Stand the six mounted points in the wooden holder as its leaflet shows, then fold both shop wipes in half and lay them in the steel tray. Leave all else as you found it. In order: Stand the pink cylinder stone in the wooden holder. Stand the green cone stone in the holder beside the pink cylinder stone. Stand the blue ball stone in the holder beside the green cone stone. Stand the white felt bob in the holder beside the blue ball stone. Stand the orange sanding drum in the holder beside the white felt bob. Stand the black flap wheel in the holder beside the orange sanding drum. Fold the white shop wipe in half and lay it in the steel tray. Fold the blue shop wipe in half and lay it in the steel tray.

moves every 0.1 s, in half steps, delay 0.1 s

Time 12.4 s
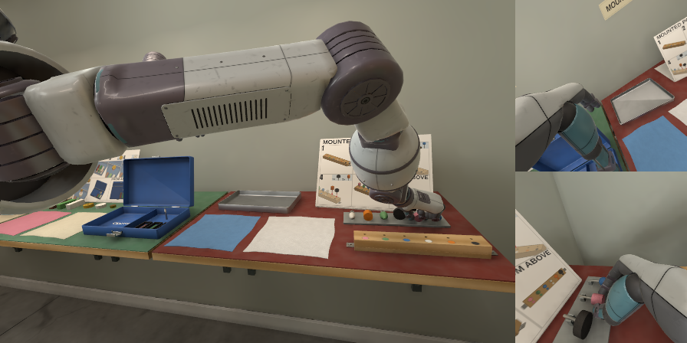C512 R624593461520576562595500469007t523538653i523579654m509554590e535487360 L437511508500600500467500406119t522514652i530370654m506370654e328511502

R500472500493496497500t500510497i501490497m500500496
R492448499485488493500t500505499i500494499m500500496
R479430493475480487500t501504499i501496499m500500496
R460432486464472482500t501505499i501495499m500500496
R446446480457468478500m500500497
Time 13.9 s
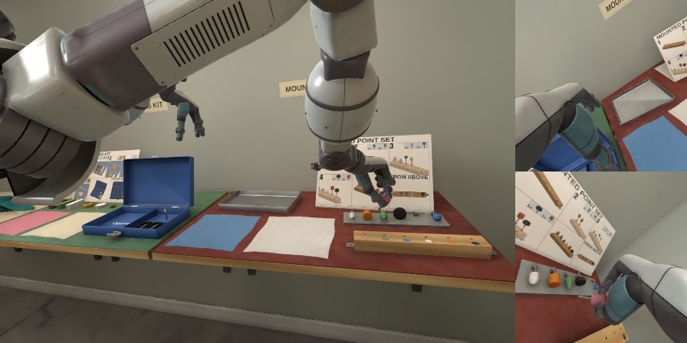C512 R587569446542591496574468559008t522539653i524579655m509556579e526447352 L437511508500600500467500406119t522514652i530370654m506370654e328511502

R430496475452464476500e452428571
R432502476451464478500e463450558
R442514478455468479500e484484535
R453522483461470480500e502508514
R473532488471478487500t502510497i501490497e509520515
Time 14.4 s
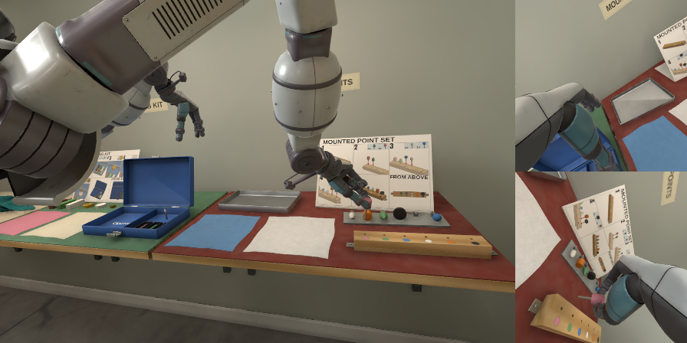C512 R570567439565573478544488589008t522539653i524579655m509556579e517433365 L436511508500600500467500406119t522514652i530370654m506370654e328511502

R489530495482488492500t502506499i500495499
R497518501491494496500t501504499i500496499
R499508502
Rm500500501
hold
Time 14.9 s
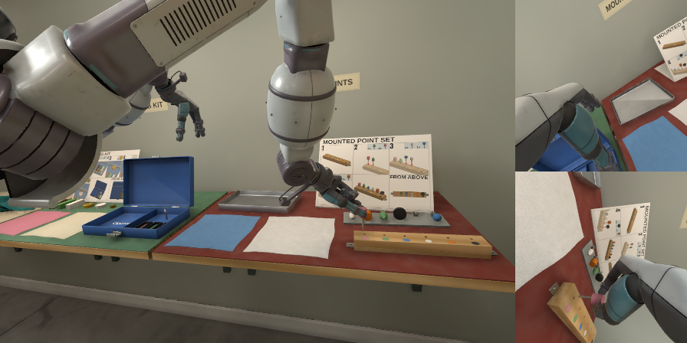C512 R567572438573564475533500595009t523538653i523579655m509556579e519436368 L437511508500600500467500406119t522514652i530370654m506370654e328511502

hold
hold
hold
R502500501
hold
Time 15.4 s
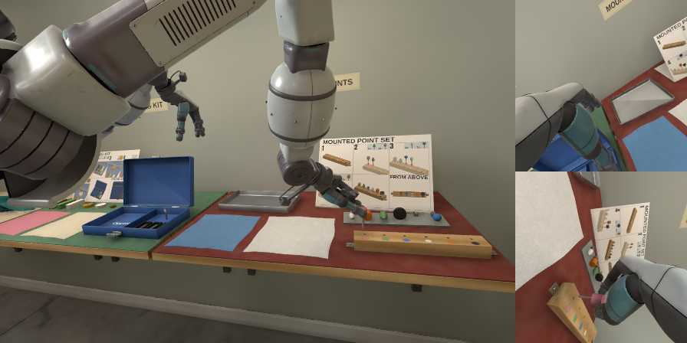C512 R567572438573564475533500595009t523538653i523579655m509556579e519436368 L437511508500600500467500406119t522514652i530370654m506370654e328511502

hold
hold
Rm499498501
hold
hold
Rm500498501
hold
Rm500498501
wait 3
R499504497499500502500
R499508493498500504500
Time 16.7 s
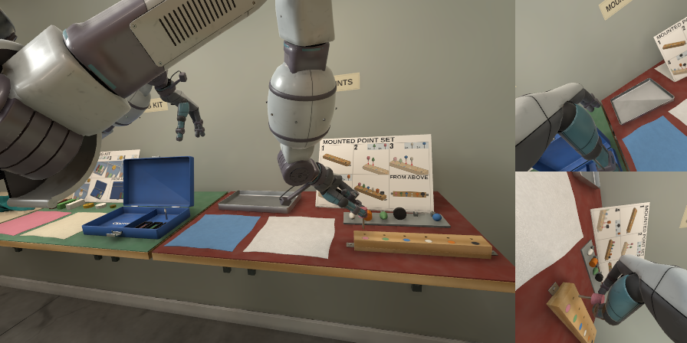C512 R567572438573564475533500594007t523538653i523579655m508552582e519436368 L437511508500600500467500406119t522514652i530370654m506370654e328511502

R500508491498500504500
R501508494500500504500
R502508496
R505508498
R506508501
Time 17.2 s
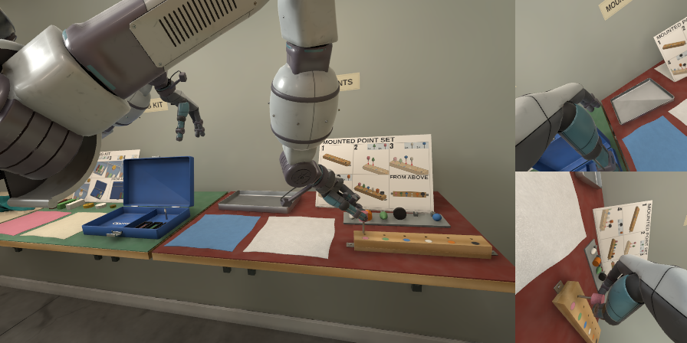C512 R567575436570566475533501594007t523538653i523579655m508552582e520437367 L437511508500600500467500406119t522514652i530370654m506370654e328511502

R504508502
R502506501
R498504499
R498502499
hold
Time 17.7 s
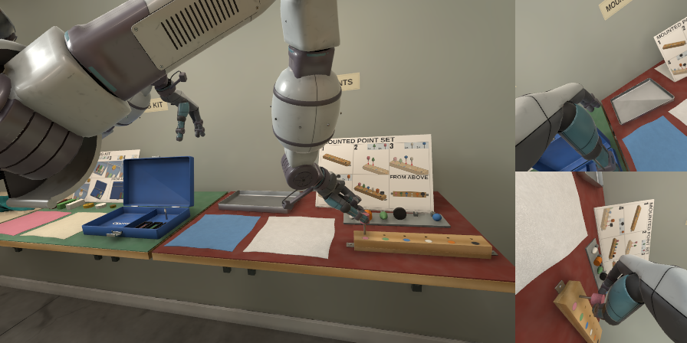C512 R568576436570566475533502594007t523538653i523579655m508552582e521439367 L437511508500600500467500406119t522514652i530370654m506370654e328511502

hold
R500506500
R500512500e501506512
R500516500e501508512
R499514502e504512506
R500516500
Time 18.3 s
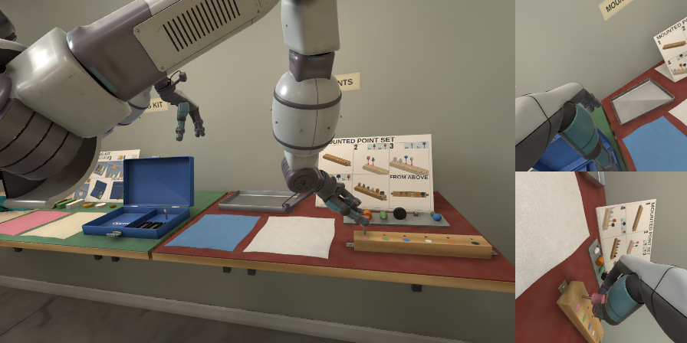C512 R568579436570566475533502595007t523538653i523579655m508552582e521440368 L437511508500600500467500406119t522514652i530370654m506370654e328511502

R500512500
hold
hold
hold
hold
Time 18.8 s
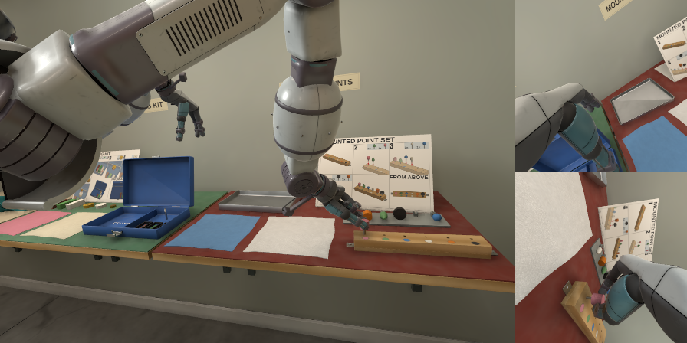C512 R568581436571566475533501594007t523538653i523579655m508552582e522443368 L437511508500600500467500406119t522514652i530370654m506370654e328511502

Rt500502499i500498499m500499501
Rt501500500i500499500m500500501
Rt500499500i500501500m500501500
Rm500501499
R500492500t500499500i500501500
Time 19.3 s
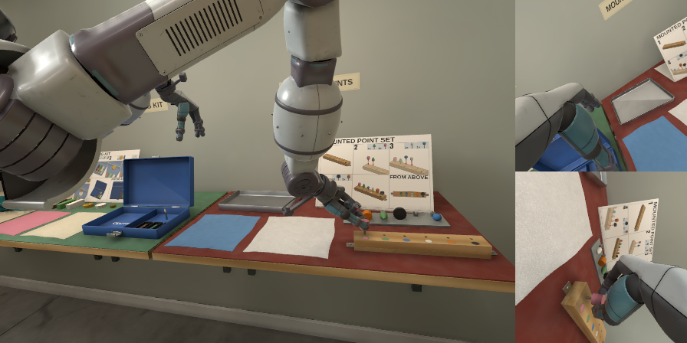C512 R568581436570566475533501594009t523537653i523581655m508552582e522443368 L437511508500600500467500406119t522514652i530370654m506370654e328511502

R500476500t500499500i500501500
R503460503504504502500t500499500i500501500
R510448507512512508500t500498500m500500501e488466473
R518450513525520513500t499498500m500500503e498482457
R528464521537530519500m500502506
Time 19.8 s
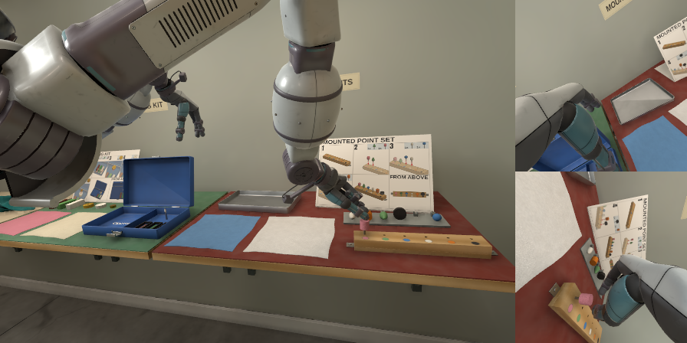C512 R569572437567570475538497592011t523535653i523582655m508552582e520438365 L437511508500600500467500406119t522514652i530370654m506370654e328511502

R534486522545536523500m501501506
R537492526546538523500t499499500m501500505
R536496523546538523500m500499504e529560441
R533498524547538522500m500500503e529566447
R531502523547538522500e529576447
